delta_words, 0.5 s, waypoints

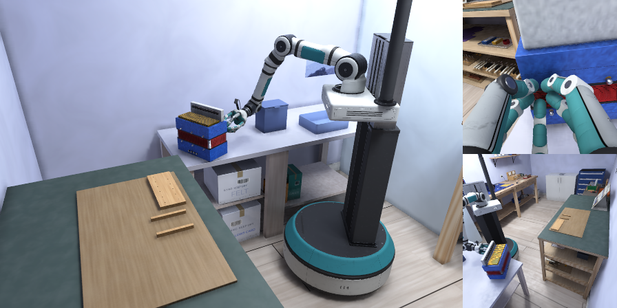R -29 704 1763, -63 24 -73, -24 84 48, 17, tips 0 -16 147, 16 -5 147, 10 13 147, -9 13 146, -15 -5 147. Base. Camera 1510, 0 44 90, 100 1 0

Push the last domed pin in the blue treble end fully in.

R left 5 up 2 near 6 tipaway 0 open 1t500500500i501500500m500501500r500500500l500500500 B500500500
